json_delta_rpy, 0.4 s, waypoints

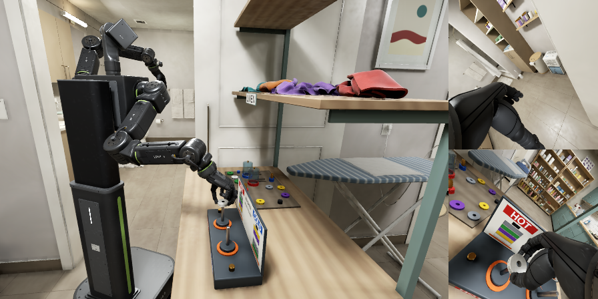R -155 -603 127, 0 0 -100, 31 -95 0, 29, tips 14 18 104, 20 60 105, 6 58 105, -8 36 47, -18 35 43. L 472 32 493, 0 0 -100, -100 0 0, 81, tips 13 10 103, 18 -89 104, 3 -90 105, -11 -90 102, -24 -88 86. Base. Camera -781 -802 493, 92 29 -27, 31 -95 2

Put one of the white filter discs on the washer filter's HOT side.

{"right": {"position": {"x": -0.4, "y": -0.5, "z": -29.5}, "rotation": {"roll": 0.0, "pitch": 0.1, "yaw": -0.1}, "grip": 0.18, "thumb": {"thumb_x": 0.6, "thumb_y": 22.8, "thumb_z": -6.9}, "index": {"index_x": -1.4, "index_y": -12.5, "index_z": -3.1}, "middle": {"middle_x": -0.6, "middle_y": -11.1, "middle_z": -4.3}, "ring": {"ring_x": -0.1, "ring_y": 0.2, "ring_z": 0.0}, "little": {"little_x": 0.3, "little_y": 0.0, "little_z": -0.1}}, "left": {"position": {"x": 0.0, "y": 0.4, "z": -0.2}, "rotation": {"roll": 0.0, "pitch": 0.1, "yaw": 0.0}}, "base": {"forward": -0.2, "left": 0.0, "turn_left": 0.0}}
